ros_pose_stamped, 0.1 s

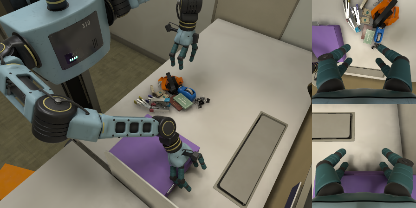R 648 -46 817, 61 -1 -79, -1 -100 0, 79, tips 19 -48 131, 19 48 131, -19 48 130, -19 -48 131. L 391 255 996, 6 -14 -99, 0 99 -14, 59, tips 18 37 131, 19 -38 131, -19 -38 131, -19 38 131. Base. Camera 736 -360 1563, -39 51 -77, 79 61 0
right_pose: {position: {x: 0.6477, y: -0.0458, z: 0.8167}, orientation: {x: 0.946, y: -0.005, z: 0.324, w: 0.002}}
right_gripper: {position: 0.0794}
right_thumb: {thumb_x: 0.0186, thumb_y: -0.0478, thumb_z: 0.1309}
right_index: {index_x: 0.0186, index_y: 0.0478, index_z: 0.1310}
right_middle: {middle_x: -0.0186, middle_y: 0.0477, middle_z: 0.1304}
right_ring: {ring_x: -0.0186, ring_y: -0.0484, ring_z: 0.1311}
left_pose: {position: {x: 0.3908, y: 0.2550, z: 0.9960}, orientation: {x: 0.000, y: 0.997, z: -0.071, w: 0.029}}
left_gripper: {position: 0.0591}
left_thumb: {thumb_x: 0.0183, thumb_y: 0.0374, thumb_z: 0.1307}
left_index: {index_x: 0.0186, index_y: -0.0378, index_z: 0.1312}
left_middle: {middle_x: -0.0186, middle_y: -0.0378, middle_z: 0.1312}
left_ring: {ring_x: -0.0186, ring_y: 0.0378, ring_z: 0.1310}
base: {forward: 0.0000, left: 0.0000, turn_left: 0.000}

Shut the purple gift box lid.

right_pose: {position: {x: 0.6406, y: -0.0458, z: 0.8168}, orientation: {x: 0.946, y: -0.005, z: 0.324, w: 0.002}}
right_gripper: {position: 0.0799}
right_thumb: {thumb_x: 0.0186, thumb_y: -0.0474, thumb_z: 0.1309}
right_index: {index_x: 0.0186, index_y: 0.0477, index_z: 0.1309}
right_middle: {middle_x: -0.0186, middle_y: 0.0474, middle_z: 0.1308}
right_ring: {ring_x: -0.0186, ring_y: -0.0474, ring_z: 0.1311}
left_pose: {position: {x: 0.3907, y: 0.2551, z: 0.9960}, orientation: {x: 0.000, y: 0.997, z: -0.071, w: 0.029}}
left_gripper: {position: 0.0595}
left_thumb: {thumb_x: 0.0183, thumb_y: 0.0377, thumb_z: 0.1307}
left_index: {index_x: 0.0186, index_y: -0.0382, index_z: 0.1312}
left_middle: {middle_x: -0.0186, middle_y: -0.0381, middle_z: 0.1312}
left_ring: {ring_x: -0.0186, ring_y: 0.0382, ring_z: 0.1310}
base: {forward: 0.0000, left: 0.0001, turn_left: 0.000}
